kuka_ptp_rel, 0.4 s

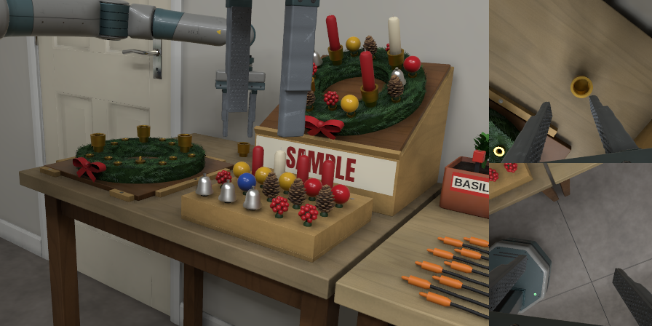R joints -19 125 25 120 -60 76 -140, 457 -393 269, 0 0 -100, 0 -100 0, 128. L joints 91 39 -96 63 -87 86 -82, 746 375 73, -1 -1 -100, 96 -27 -1, 56. Torso joints 615. Base. Camera 230 -881 358, 38 89 -26, 92 -38 4

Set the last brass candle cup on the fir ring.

L: PTP_REL {A1 -0.35, A2 -1.11, A3 0.18, A4 -3.04, A5 0.06, A6 -0.03, A7 -1.92}
